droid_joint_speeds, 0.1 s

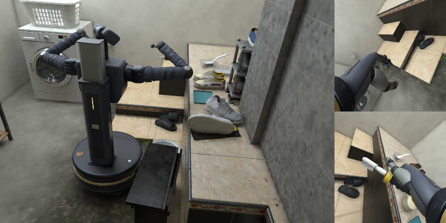R joints 86 73 -65 121 54 -92 65, 520 -376 834, 17 -11 -98, 89 -41 20, 0, tips 66 96 78, 21 45 90, 5 41 84, -11 40 79, -29 45 71. L joints 78 63 -50 117 84 -85 21, 490 240 835, 0 0 -100, -87 49 0, 50, tips 15 -14 124, 23 -79 125, 6 -79 125, -10 -40 66, -22 -39 60. Torso joints 400. Base. Camera -1415 -591 1564, 85 9 -53, 14 -99 6

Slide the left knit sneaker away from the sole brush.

[-0.01, -0.01, -0.01, -0.02, -0.01, 0.01, 0.00, 1.00, 0.000, 0.000, 0.000, 0.000, 0.000, 0.000, 0.000, 0.000, 0.000, 0.000, 0.000, 0.000, 0.000, 0.000, 0.000, 0.00, -0.01, -0.01, -0.02, -0.01, 0.00, -0.01, 0.48, 0.000, 0.000, 0.000, 0.000, 0.000, 0.000, 0.000, 0.000, 0.000, 0.000, 0.000, 0.000, 0.000, 0.000, 0.000, 0.000, -0.026, 0.000, -0.07]
